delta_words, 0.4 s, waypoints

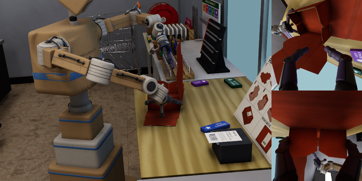R 93 635 1544, 15 54 82, -98 0 18, 126, tips 0 -80 142, 0 86 138. L 151 514 1800, 20 66 -73, 36 64 68, 44, tips 0 30 146, 0 -30 146. Base. Camera 669, -2 34 94, 100 7 0

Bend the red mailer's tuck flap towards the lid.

R left 1 down 2 tipaway 0t500525507i500462511 L right 15 up 43 away 13 tipnear 24 tipleft 20 open 1t500500500i500500500 B500500500
